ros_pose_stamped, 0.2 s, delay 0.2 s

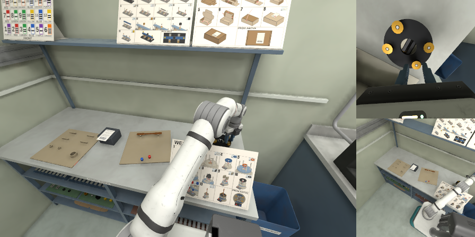R -229 -615 161, 0 0 -100, -80 -60 0, 33. Base. Head -77 36. Camera -58 64 780, 18 -79 -58, -98 -22 0
pose: {position: {x: -0.2295, y: -0.6151, z: 0.1615}, orientation: {x: -0.894, y: 0.448, z: -0.001, w: 0.002}}
gripper: {position: 0.0325}
base: {forward: 0.0000, left: 0.0000, turn_left: 0.000}
head: {pan: -1.350, tilt: 0.625}

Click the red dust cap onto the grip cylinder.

pose: {position: {x: -0.1392, y: -0.6072, z: 0.1940}, orientation: {x: -0.900, y: 0.436, z: -0.005, w: -0.001}}
base: {forward: -0.0002, left: 0.0000, turn_left: 0.000}
